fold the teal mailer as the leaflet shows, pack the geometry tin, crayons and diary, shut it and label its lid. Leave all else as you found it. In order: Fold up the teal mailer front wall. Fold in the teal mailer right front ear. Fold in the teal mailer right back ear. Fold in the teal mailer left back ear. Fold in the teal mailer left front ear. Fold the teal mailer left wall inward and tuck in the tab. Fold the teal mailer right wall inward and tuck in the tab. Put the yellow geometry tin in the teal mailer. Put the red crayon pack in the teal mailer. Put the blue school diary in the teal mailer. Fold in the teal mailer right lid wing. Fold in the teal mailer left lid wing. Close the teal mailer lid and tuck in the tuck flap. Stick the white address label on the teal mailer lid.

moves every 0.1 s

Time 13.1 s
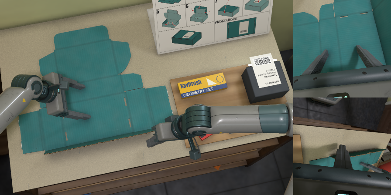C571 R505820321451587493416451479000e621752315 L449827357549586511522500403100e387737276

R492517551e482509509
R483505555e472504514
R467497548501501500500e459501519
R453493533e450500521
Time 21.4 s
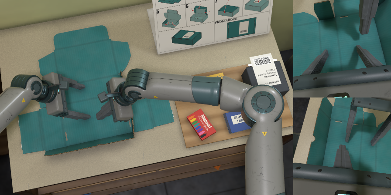C571 R463819342451587489477500597000e577745328 L449827357549586511522500403100e387737276

R500507500500500500540 L501495498500501501505
R500514500500500500540 L501483498
R500519500500500500540 L498473498501503502500
R501517499500500500521 L492468498503506503500
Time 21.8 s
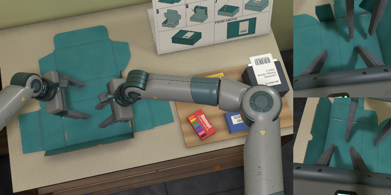C571 R463823343451587489477500597055e577747328 L449823358548587511521500402105e387734276

R501515498 L481475496506514506500e500486497
R501513498 L470484496508522510500e500492498
R501512499 L462492496510527512500e499496499
R501510500 L459495496510529514500
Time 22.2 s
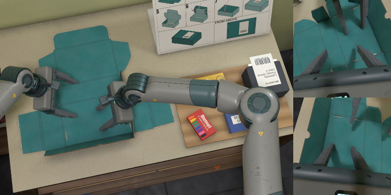C571 R463827342451587489477500597061e576750328 L442817356543590509503508400105e386729273

R501510499 L460497496510528513500
L464498496508524512500
L477499498505516508500
L489499499
